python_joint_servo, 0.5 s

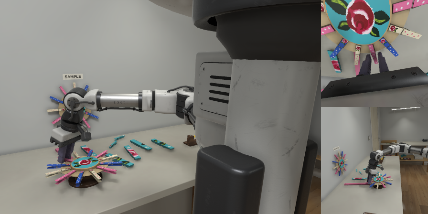R joints 35 95 -89 95 -93 74 -152, 821 156 61, 26 17 -95, -55 84 0, 20. Torso joints 615. Base. Camera 33 285 398, 81 -54 -20, -55 -83 2
arm.servo_j([0.611, 1.657, -1.554, 1.660, -1.630, 1.298, -2.650])
arm.gripper.move(0.020)
torso.move(0.615)
base.move(0.000, 0.000, 0.000)

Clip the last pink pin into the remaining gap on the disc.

arm.servo_j([0.568, 1.735, -1.483, 1.601, -1.540, 1.380, -2.665])
arm.gripper.move(0.043)
